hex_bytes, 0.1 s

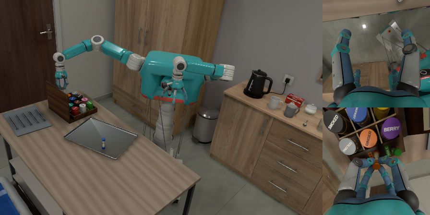R -598 961 1736, 10 98 -17, -95 14 27, 14, tips 0 -13 123, 14 0 123, 0 14 123, -13 0 123. L 165 763 1392, 0 100 0, -99 0 10, 126, tips 0 73 123, 73 0 123, 0 -73 123, -73 0 123. Base. Camera 1071, 6 51 86, 99 -12 0

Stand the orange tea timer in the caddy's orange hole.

7FB80983E800800800FF6800800800800800800800800800800800800800800800800800800000800800800800800800800800800800800800800800800
